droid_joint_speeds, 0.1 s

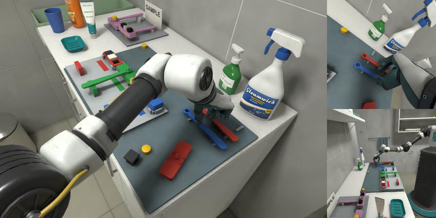R joints 46 21 50 0 -63 24, 628 -482 64, 0 0 -100, 82 -57 0, 24, tips 15 27 124, 24 67 125, 6 66 126, -10 40 66, -21 39 59. Torso joints 449. Base. Camera 223 -492 485, 66 22 -71, 36 -93 4

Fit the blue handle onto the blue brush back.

[-0.02, -0.02, -0.09, -0.02, 0.11, 0.02, 0.74, 0.000, 0.000, 0.000, 0.000, 0.000, 0.000, 0.000, 0.000, 0.000, 0.000, 0.000, 0.000, 0.000, 0.000, 0.000, 0.000, 0.000, 0.000, 0.00]
